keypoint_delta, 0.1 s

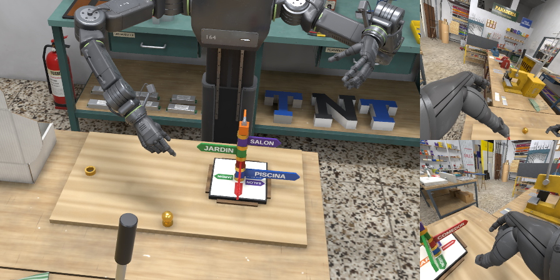R -88 928 1090, 60 78 17, 28 0 -96, 37, tips 13 5 104, 12 73 106, 6 36 62, -8 34 55, -18 33 50. L 344 658 1084, -82 55 -15, -18 0 98, 81, tips 13 10 103, 18 -89 104, 3 -89 105, -11 -90 102, -24 -88 86. Base. Camera 1154, 2 64 77, 100 -3 0

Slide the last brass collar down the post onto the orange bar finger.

R453517521527492466501493470t500500500i500500500m500500499r500500499l501500499 L500500500500500500500500500 B500500500
